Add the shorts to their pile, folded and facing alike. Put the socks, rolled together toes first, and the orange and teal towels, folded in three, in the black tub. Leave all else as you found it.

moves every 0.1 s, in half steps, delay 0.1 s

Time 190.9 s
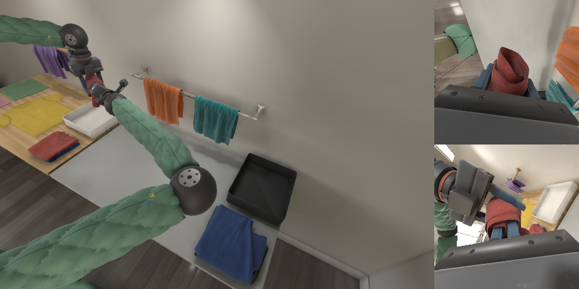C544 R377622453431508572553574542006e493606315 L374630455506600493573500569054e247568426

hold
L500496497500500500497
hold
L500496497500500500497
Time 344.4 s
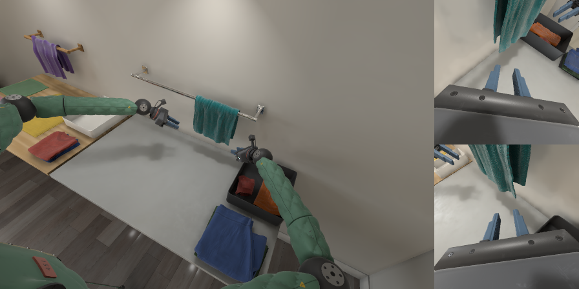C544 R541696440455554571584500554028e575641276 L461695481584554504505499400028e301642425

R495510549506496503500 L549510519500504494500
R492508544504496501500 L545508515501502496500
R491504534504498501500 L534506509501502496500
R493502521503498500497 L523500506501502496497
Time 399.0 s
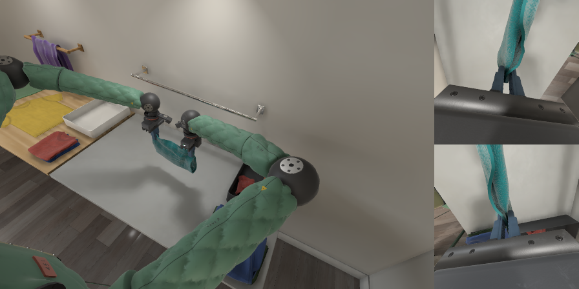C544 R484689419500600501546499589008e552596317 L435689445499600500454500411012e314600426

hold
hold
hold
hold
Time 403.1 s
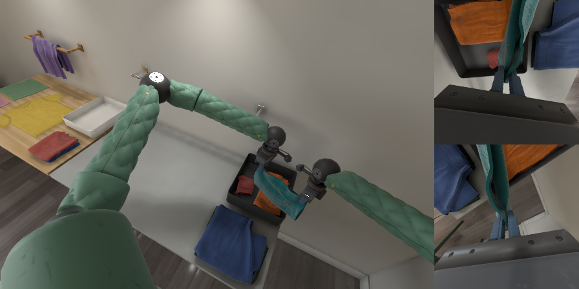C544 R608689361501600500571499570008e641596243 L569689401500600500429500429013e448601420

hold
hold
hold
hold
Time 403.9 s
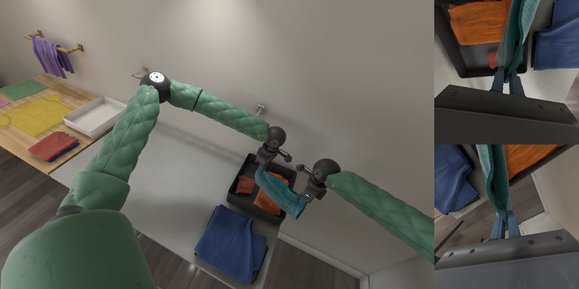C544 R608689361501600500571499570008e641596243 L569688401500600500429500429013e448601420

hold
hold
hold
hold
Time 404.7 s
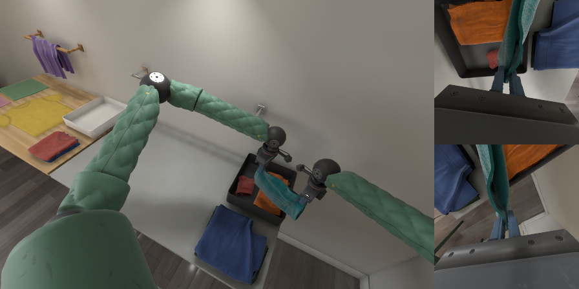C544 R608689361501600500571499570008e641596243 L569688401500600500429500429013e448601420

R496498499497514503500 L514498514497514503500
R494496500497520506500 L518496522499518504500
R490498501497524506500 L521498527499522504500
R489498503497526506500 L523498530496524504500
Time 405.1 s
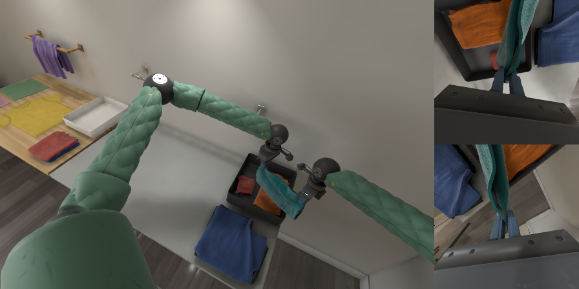C544 R607689361498600499578503562008e641596244 L573689405497600499422497437013e451602420

R486498505496526507500 L528498532496526504500
R486498505496526507500 L528498532497528506500
R483500505496526507500 L528498532498528507500
R481498507497526506500 L528498529498526507500
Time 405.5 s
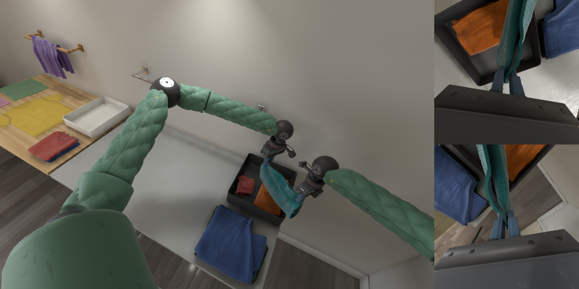C544 R605689363493600496588508547008e640597246 L578689412493600496412492454013e457604419

R480498511498528507500e492510527 L528498529498526507500e560514487
R479498512498528507500 L528498529498526507500e563512484
R479498512498526507500 L526496530498526507500
R477498514498526507500 L528496529498526507500
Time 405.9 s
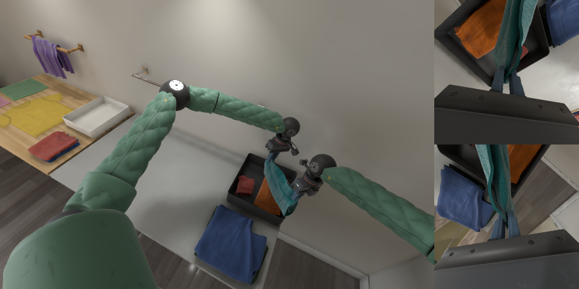C544 R600689365487599496595513529008e639597249 L584689418487599496405487471013e465605418

R477498517498526507500 L526498527500526506500
R476498518498528507500 L526498525500526506500
R474498519500528508500 L524498525501526507500
R474496519500526508500 L524498525501526507500
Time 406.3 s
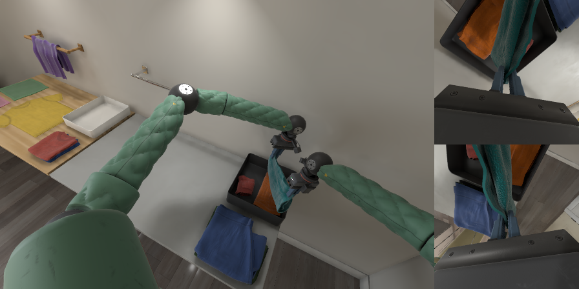C544 R596690369482598498598518511008e638598252 L590690425482598498402482489013e474607415

R474496522500526508500 L524498525501526507500
R473498524501526507500 L522498523501526507500
R471500525501526507500 L521496522501526507500
R468498528501528507500 L522496520501526507500
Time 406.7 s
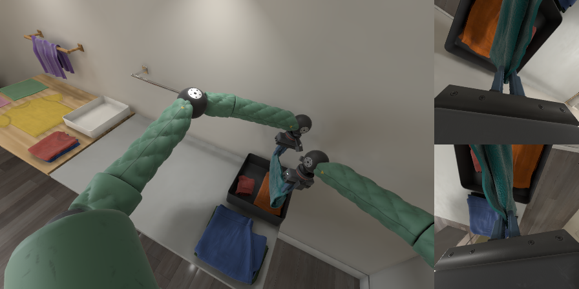C544 R591690374476597502597524493008e637599255 L595690430477597502403476508013e482608412

R470498529501528507500 L521498522504526507500
R471498531501528507500e488514534 L521498519504526507500
R471498531503526509500e488516534 L518498519503526509500
R470496532503526509500e487516535 L517498517501526507500
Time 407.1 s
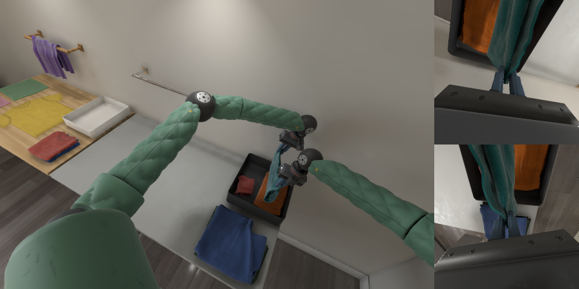C544 R585690381472596508592529474008e636600260 L600690435472596508408471525013e490609409

R471498531503524506500 L514500514503524506500
R477498528503520506500 L511496512504520504500
R480496522501516504500 L508496509503516503500
R486498514501512504500 L506496506503512503500
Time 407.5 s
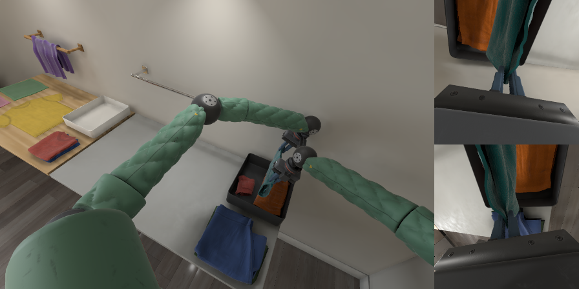C544 R580691387470594514586533461008e633599264 L603690438470594514414467539013e496610406

R491496505 L501498501501506501500
hold
L499496499
R499496499500502500500
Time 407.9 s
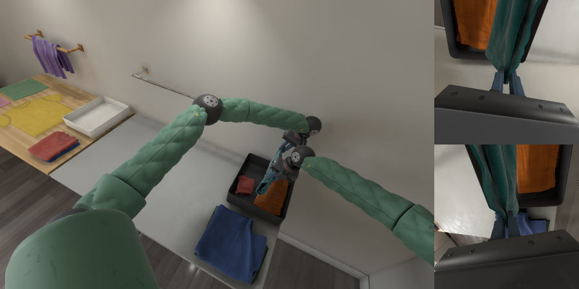C544 R578691389469594515584534458008e633600265 L603690439470594516416466542013e497610405

hold
hold
hold
hold
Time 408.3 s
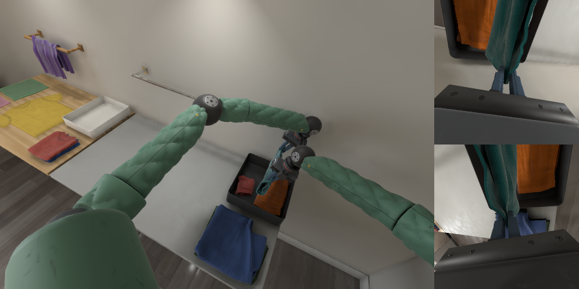C544 R578691389469594515584534458008e633600265 L603690439470594516416466542013e497610405

R499496496
hold
R499496496
hold
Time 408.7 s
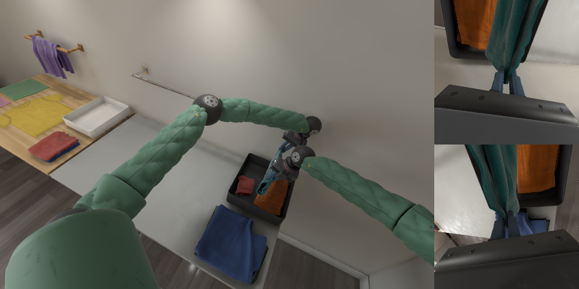C544 R578690389469594515584534458008e633599265 L603690439470594516416466542013e497610405

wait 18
L499498499
R496502499 L496502499
R493508501 L493508501
R490518504501500501500 L490516504501500501500
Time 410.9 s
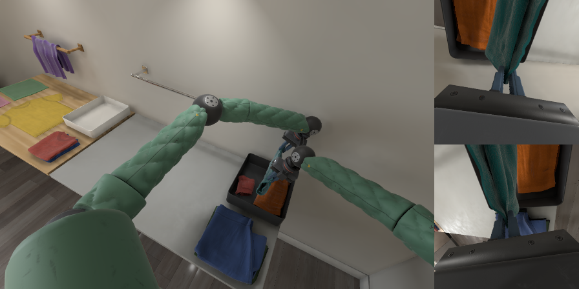C544 R578691389469594515584534458008e633600265 L603691439470594516416466542013e497610405

R487524507 L487524507
R487530507503500503500 L489530505500500503500
R487534507 L489534505500500503500
R490538504501502504500 L491536503503500503500
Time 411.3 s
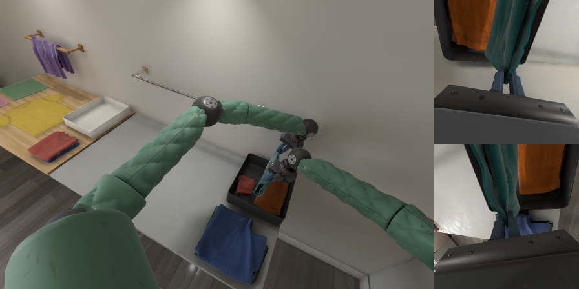C544 R576696391468593516584536458008e632603267 L601696440468594516417465542013e496613406

R491536503 L493536501503500503500
R497536500 L494534500
R497534500501500501500 L496534499501500501500e536536482
R499536499 L497536497
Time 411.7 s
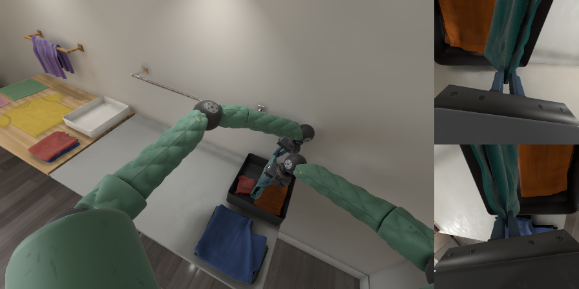C544 R575704392467593517583537458008e632609270 L600704441466593517417462542012e497617406

R501538496 L501536496
R507538493500500497500 L506538494499500499500
R511536492499500496500 L510536493499500496500
R513534490499500496500e493526518 L513534490497500494500
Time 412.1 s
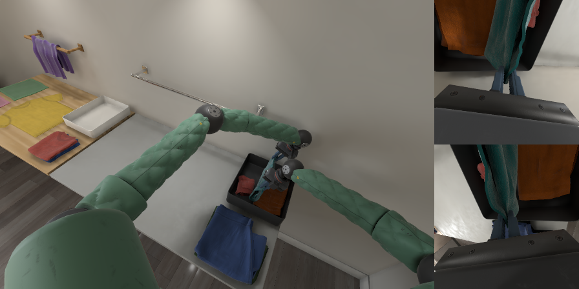C544 R575713392467593517583537458008e632614271 L600713441466593517417462542012e500621404

R516534488497500494500 L516534488497500494500
R519530488496502493500 L520530486497500491500
R523526486496502490500 L523524486496500487500
R527526485495500489500 L526526484493500487500
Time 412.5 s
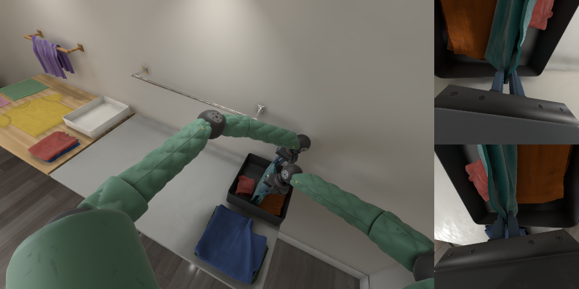C544 R578719390470594515584534458008e632615272 L603720440469594515416466543013e502626403

R529524484495500489500 L527526482495500489500
R531524481493500487500 L533524479495500489500
R533522479493500487500 L531522481495500489500
R531522481493500487500 L529524481495500489500
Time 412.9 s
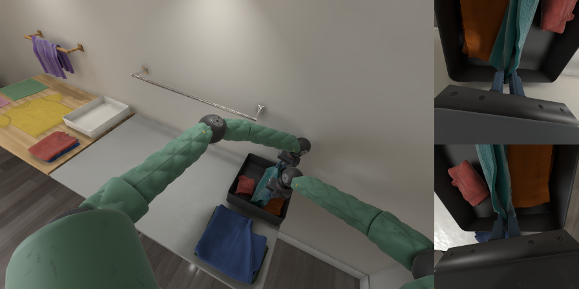C544 R585726387478597511587525456008e631614272 L610726436478597511414476544013e503631402

R527526482495502489500 L527524482495500486500
R526528484493502487500 L526526484495500486500
R524528485493500487500 L523528486493500487500
R523530486493500484500 L523530486493500487500
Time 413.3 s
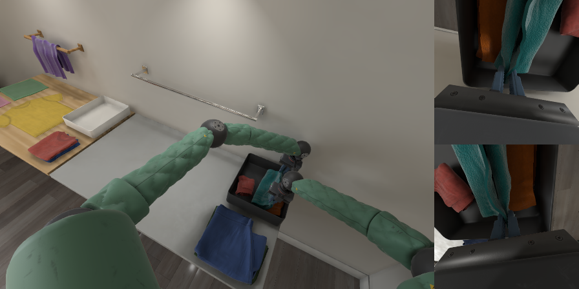C544 R590731384485599508588517455008e630613274 L616731433486599507412484545013e505636401

R521530488495500486500 L520530486495500486500
R517528489493500487500 L517530486496500487500
R516524490495500489500 L514524492495500489500
R511518492496500490500 L511518492495500491500
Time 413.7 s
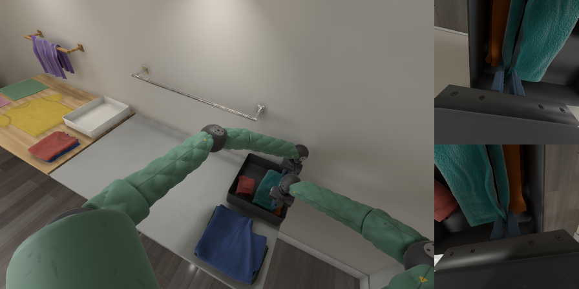C544 R596739381495600502589505455008e628613277 L621739431496600502411495545013e505642400

R507512493e496532513 L506512494497500494500
R503506494499500496500e500536506 L503502494
R501500496e498530507
Re497526508
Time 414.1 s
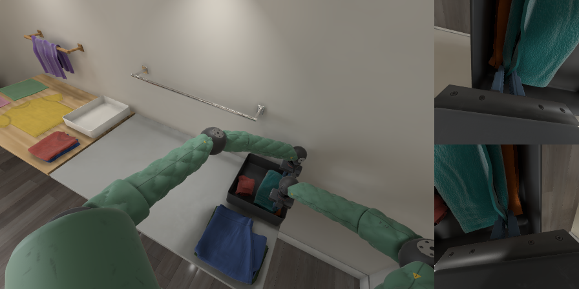C544 R598742380500600500589500455008e628615278 L623742430500600500411500546013e505645400

R499496499
hold
hold
hold
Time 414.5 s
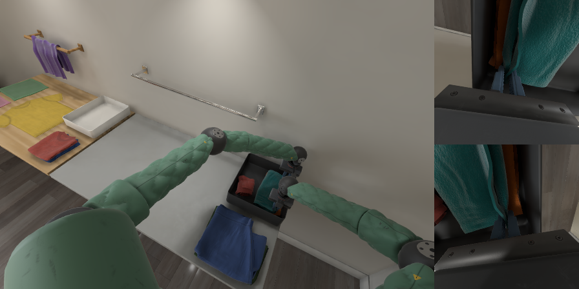C544 R598742380500600500589500455008e628616278 L623743430500600500411500546013e505645400

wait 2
R496498499499500501527 L494496500500498500522
R492496500499500501540 L492494500500498500540
R490496501500500500540 L490494501500500500538
R491494503501500499523 L490494501
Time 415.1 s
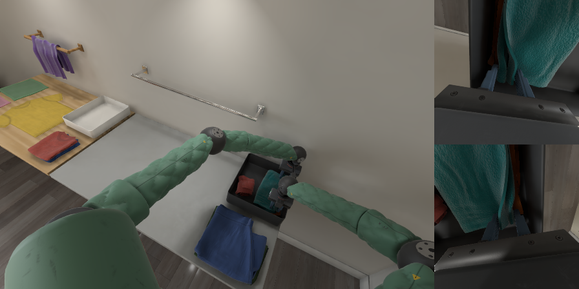C544 R597742380499600500589500455031e628616278 L622742430500600500411500545038e504645400

L493494501
R497496500
R499496499
R499494499 L499494499
R497488497 L499486499
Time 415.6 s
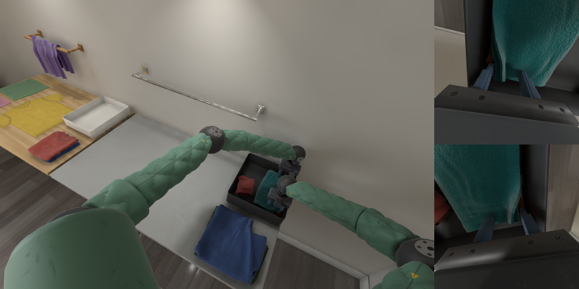C544 R596742381500600500589500455054e627616279 L621742430500600500411500545054e503644401

R497480497 L499478499
R499470499e496500507 L499470499
R500464497 L497462497
R499454499 L497454497
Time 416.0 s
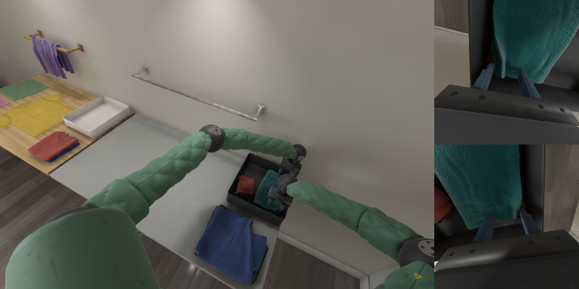C544 R596740381500600500589500455054e627614278 L621740431500600500411500545054e503642402

R500452497 L497452497
R500448500 L500448497
R500450497 L500448497
R499456499 L500456497
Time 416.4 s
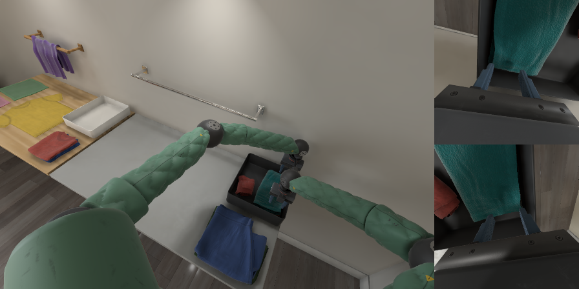C544 R596730381500600500589500455054e628608276 L621730431500600500411500545054e501637403

R500466497 L499464499
R499480499 L499480499
hold
L497498497
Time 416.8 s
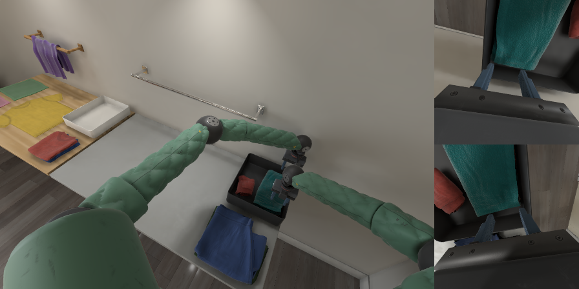C544 R596723381500600500589500455054e628604275 L621723431500600500411500545054e500634404

hold
R499496496 L497494497
R497486491 L497486494
R496476487 L495476491501500499500
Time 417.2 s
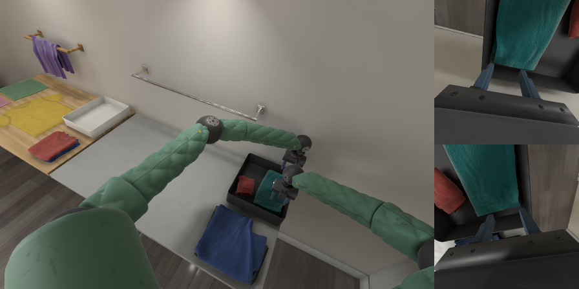C544 R596723381500600500589500455054e628604275 L621723431500600500411500545054e500634404

R492462480 L492462486
R486454471497500500508e502482490 L489452480501498499508e507484499
R485448462e503474483 L485448470
R481448452500500500511 L481448463500500500517
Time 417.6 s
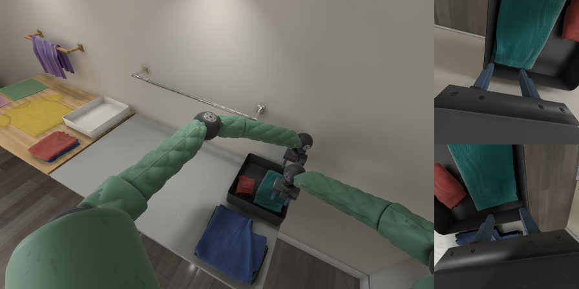C544 R595718378500600500589500455054e629599271 L620718429500600500411500545054e497629406

R483452445 L474452458
R481456440500500500509 L473456451500500500508
R480458436 L466458450
R477460433499500501508 L463458447499500501509
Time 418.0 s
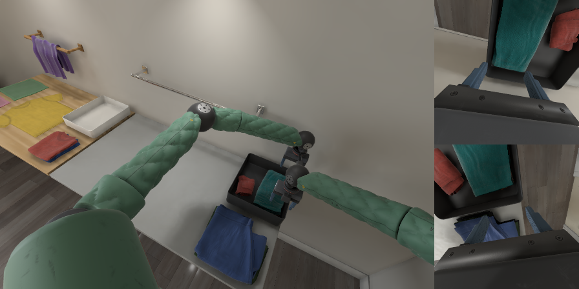C544 R591707367500600500589500455080e631590263 L615707420501600501411501545079e490621410

R476462434 L460460447
R477462436500500500505e508478465 L461462446500500500505
R474462436 L460464447
R474462436500500500503 L459460451500500500503e483480505
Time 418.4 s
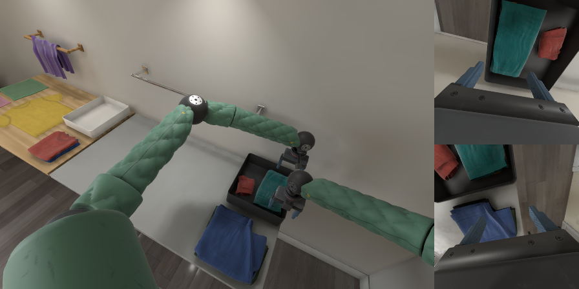C544 R587700354500600500589500455093e634583252 L607700409501600501411500545093e482616413

R474462436 L456460451e480480505
R476460437497500500504 L454462452499500501503e480484505
R473462437 L451464452e476486507
R474464439500500500503 L448464458499500501504
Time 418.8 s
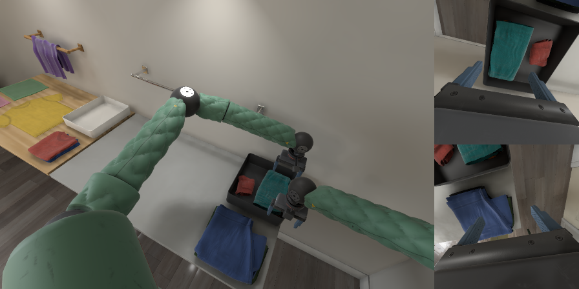C544 R582692340500600500589500455100e635577242 L599692399501600501411500545099e475609415

R473466440 L446464458
R473466440500500500503 L443466458500500500503
R471466439e502484465 L441466456
R473466440499500501503e501484463 L441468459499500501503
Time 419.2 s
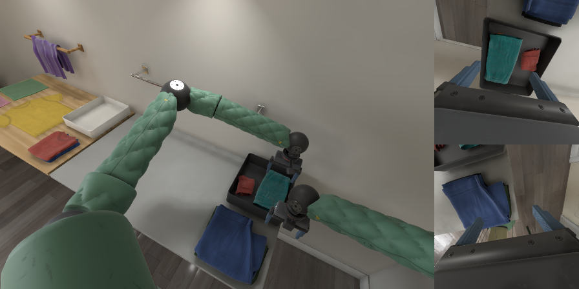C544 R576685328500600500589500455106e635572233 L588686391501600501411500545106e466604417

R474470444 L444470462499500501500
R478476451 L451474469
R482480464 L462480478
R488486476 L473488484
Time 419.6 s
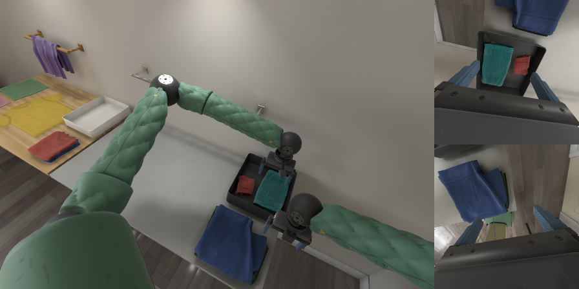C544 R571679317500600500589500455109e635568224 L577680383501600501411500545109e457601419

R493492487 L485492490
hold
hold
L499498499
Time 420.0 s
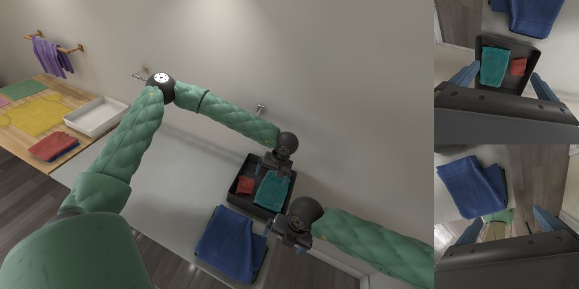C544 R570678314500600500589500455109e635567221 L573678381501600500411500545109e454600419

hold
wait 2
R496498499
hold
hold
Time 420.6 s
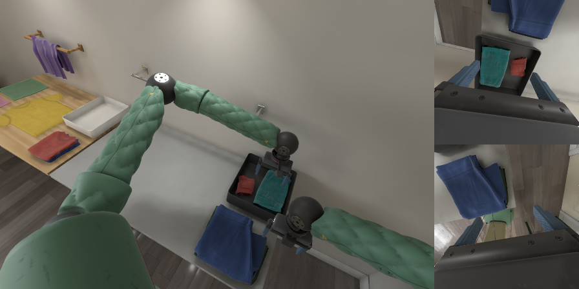C544 R570678314500600499589500455109e635567221 L573678381500600500411500545109e454600419

hold
hold
hold
hold
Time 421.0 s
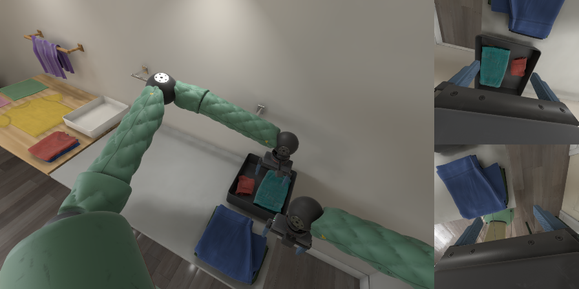C544 R570678314500600499589500455109e635567222 L573678381500600500411500545109e454600419

hold
hold
hold
hold
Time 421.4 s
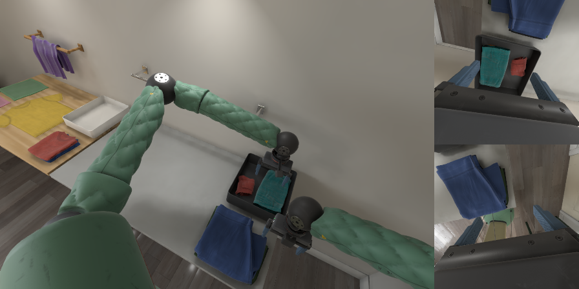C544 R570678314500600499589500455109e635567222 L573678381500600500411500545109e454600419

done
